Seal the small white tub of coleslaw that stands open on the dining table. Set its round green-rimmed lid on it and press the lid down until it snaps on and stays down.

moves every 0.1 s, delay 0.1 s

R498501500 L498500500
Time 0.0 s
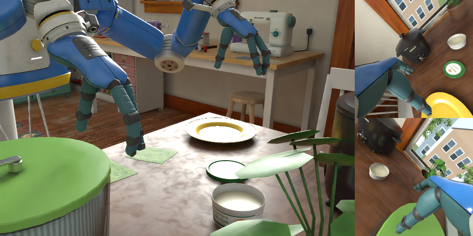C518 R476539367500600500578500438096t515488623i521606624m504606625e385521347 L538533463500600500421500562096t515512623i521394624m504394625e493536540

Lt500501499i500498499
Lt500508497i500491496m500495498
Lt499515492i500485491m500486492
Lt501520487i500478485m500484489
Lt502517486m500485488
Lt500510491i500490491
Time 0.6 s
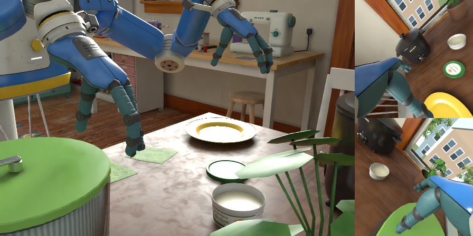C518 R476539367500600500578500438096t515488623i521606624m504606625e385521347 L538533463500600500421500562096t515526616i521381617m504382618e493536540

Li500496495m500492493
Lt499501498m500495496
Lt500499500i500501501m500499500
L497506495500501500500t500491508i500511510m500511510
L495515485500502500500t500488510
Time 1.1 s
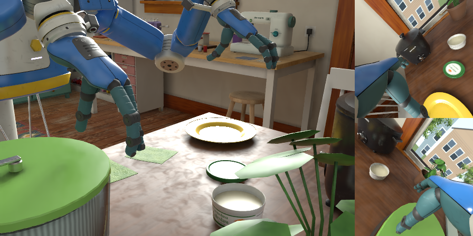C518 R476539367500600500578500438096t515488623i521606624m504606625e385521347 L538533463500600500421500562096t515536607i521371607m504370609e493536540

L492525473500504499500t500489508i500513509m500513509
R499500500 L490532464499505499500t500492505m500506504
L489537460499506499500i500506504m500506504
L488539459499507500500t500497502
L489538460499507499500t500497501m500503501
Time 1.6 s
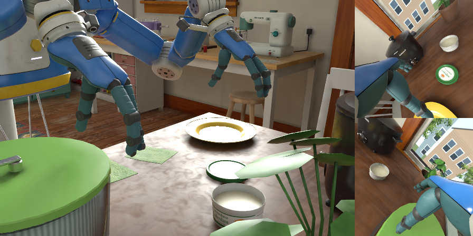C518 R476539367500600500578500438096t515488623i521606624m504606625e385521347 L534548447501600500427500568096t515521618i521387620m504386621e491543531

L489539461499506499500t500499501i500505502m500503501
L490542464499506499500t500490502i500511503m500506501
L491545467499506500500t500500501i500499500m500499500
L493541476499505500500t500501499i500496498m500498499
L495531487t500504499
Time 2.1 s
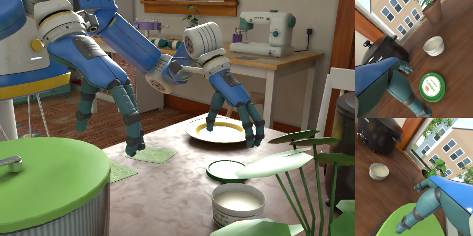C518 R476539367500600500578500438096t515488623i521606624m504606625e385521347 L530567429501600499434501575096t515514621i521394623m504391623e488550523

L497518496
L498508500i500499500
hold
hold
hold
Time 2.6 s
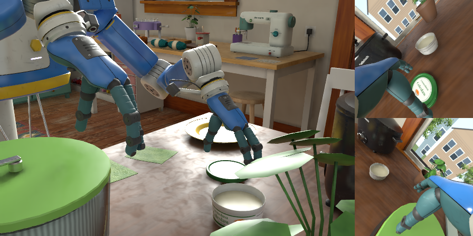C518 R476539367500600500578500438096t515488623i521606624m504606625e385521347 L529576426501600499436502577096t515518620i521388621m504388622e485553522

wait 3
L498500501
hold
hold
L499501501
L500506502
L500512503500501499500
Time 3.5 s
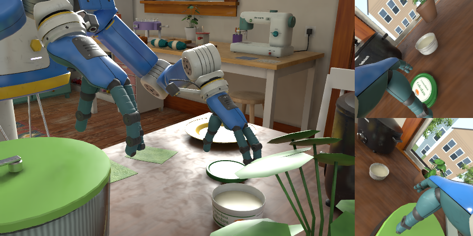C518 R476539367500600500578500438096t515488623i521606624m504606625e385521347 L528576426501600498436502577096t515518620i521388621m504388622e485553522

L499514503
L499513502
L499511500
L499509500
hold
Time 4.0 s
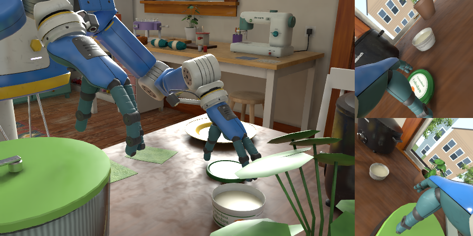C518 R476539367500600500578500438096t515488623i521606624m504606625e385521347 L529582426502600498437502577096t515518620i521388621m504388622e483555523

L499502501
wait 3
Lt500496502i500506503m500504503
Lt500494503
Li500506503m500505503
Lt500493503i500504502m500506502
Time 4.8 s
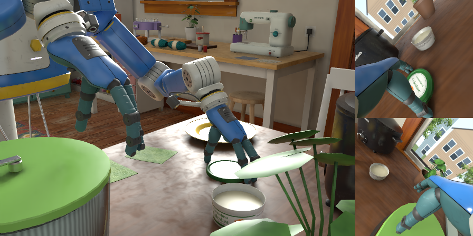C518 R476539367500600500578500438096t515488623i521606624m504606625e385521347 L529582426502600498437502577096t515516622i521393624m504390624e483555523

Li500504501m500507501
Lt500494502
Li500506500m500505500
Li500506500m500506500
Lt500499500i500501500m500506500
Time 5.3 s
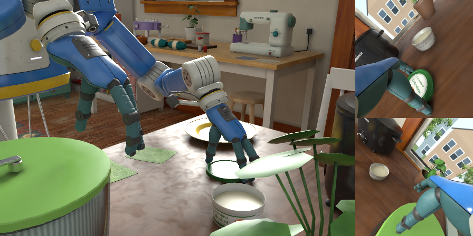C518 R476539367500600500578500438096t515488623i521606624m504606625e385521347 L529582426502600498437503577096t515512623i521399625m504395625e483555523

Lm500506500
Lt501500500m500506501
Lm500507501
hold
Lt500497501i500503501m500501501
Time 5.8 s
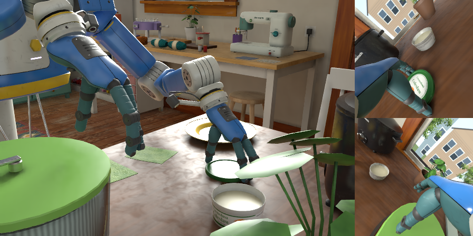C518 R476539367500600500578500438096t515488623i521606624m504606625e385521347 L529582426502600498437503577096t515514622i521400625m504401625e483555523

L498503501501500501500t500492502i500506501m500502500
Lt500488503i500508501m500504500
L499503501t500488503i500508501m500505500
Lt500485504i500511501m500510501
hold
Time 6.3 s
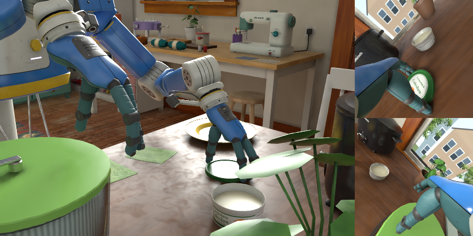C518 R476539367500600500578500438096t515488623i521606624m504606625e385521347 L529582426502600498437502577095t515511623i521402625m504401625e483555523

hold
Lm500507500
hold
L499497500
L499485497
L499473488500502500500
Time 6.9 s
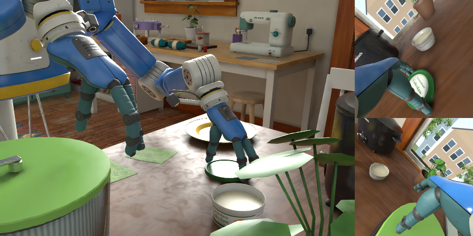C518 R476539367500600500578500438096t515488623i521606624m504606625e385521347 L529581426501600499437502577094t515512623i521404625m504403625e483554523

L498468476500505500500
L497470464500507500500
L497476456500507500500
L497482452500507500500
L497486451500508500500
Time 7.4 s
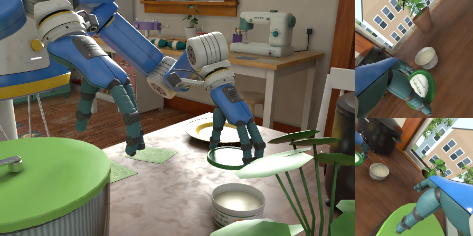C518 R476539367500600500578500438096t515488623i521606624m504606625e385521347 L528567410501600499444501583094t515512623i521403625m504403625e491549509

L496488451499508499500
L496490450499508499500
L497496456499506500500
L497502467
L498505481
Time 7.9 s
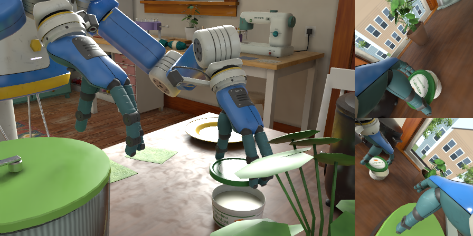C518 R476539367500600500578500438096t515488623i521606624m504606625e385521347 L527563385501600499455501589094t515512623i521403625m504403625e495541487

L499503493
hold
L499500502
hold
Lt501485504i498510501m501507500
hold
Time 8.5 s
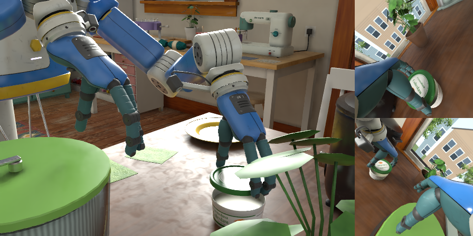C518 R476539367500600500578500438096t515488623i521606624m504606625e385521347 L527564382501600498455502589094t515512623i521403625m504403625e494540483

hold
L499501502
hold
hold
hold
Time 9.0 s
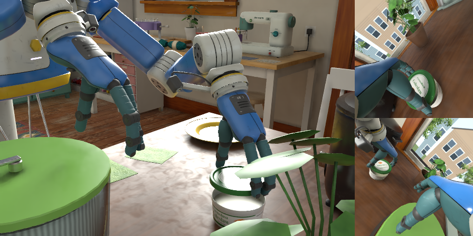C518 R476539367500600500578500438096t515488623i521606624m504606625e385521347 L527564382501600498455502589094t516512623i520404625m504403625e494540483

L500508499505500501500
L501517497508500502500t499485504i500510501m501506500
L500518497507500501500
L500514499
L498508503499500500500
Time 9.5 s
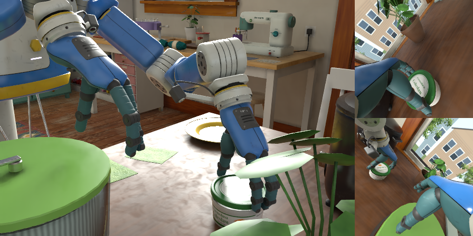C518 R476539366500600500578500438096t515488623i521606624m504606625e385521347 L528570381499600507455494589094t515512623i521404625m504403625e493539479

L497504506497500499500
L497503506496500498500
L498504503496500498500
L498503502497500499500
hold
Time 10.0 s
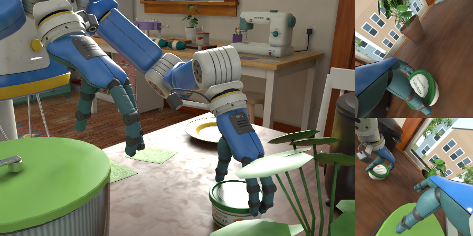C518 R476539367500600500578500438096t515488623i521606624m504606625e385521347 L527572382502600501455499589094t515512623i521404625m504403625e492542482

hold
L499501501
hold
Lt500493502i500505500m500503500
Lt500499500i500500501m500500501
Lt500502499i500498500m500498500
Lt500504498i500496500m500496500
Lt500508495i500488497m500486497
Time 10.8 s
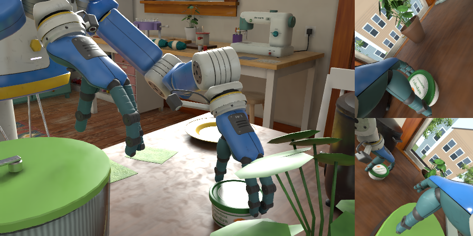C518 R476539367500600500578500438096t515488623i521606624m504606625e385521347 L527572382502600501455500589096t515514622i521402625m504402625e492542483

Lt500507496i500488496
Lt500501500i500492497m500492498
Lt501496502
hold
Lt500498501
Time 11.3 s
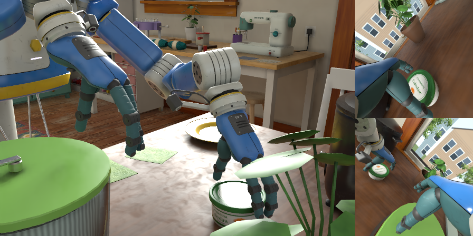C518 R476539367500600500578500438096t515488623i521606624m504606625e385521347 L527572382501600501455500589096t515519620i521390622m504389623e492542483

hold
hold
L499496501
L499488501
L499486501
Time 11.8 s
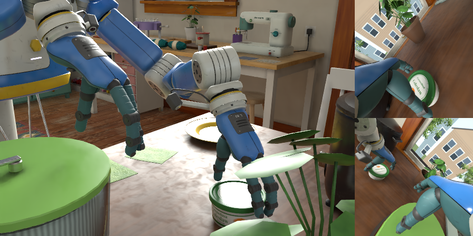C518 R476539367500600500578500438096t515488623i521606624m504606625e385521347 L527571382501600501455500589096t515517621i521390622m504389623e492542483

hold
L500498502
hold
hold
Lt500494502i500506503m500506502
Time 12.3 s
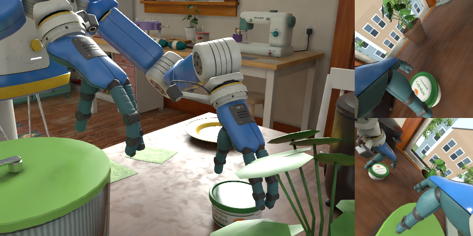C518 R476539367500600500578500438096t515488623i521606624m504606625e385521347 L527568382501600501455500589096t515517621i521390622m504389623e493541483

L498499502t500486504i500512504m500512503
L498499503500500501500t500487503i500513503m500511502
L498499504t500493502i500509501m500511501
L498500503501500501500i500512500m500512500
L498500503501500501500t500499500i500511500m500512500
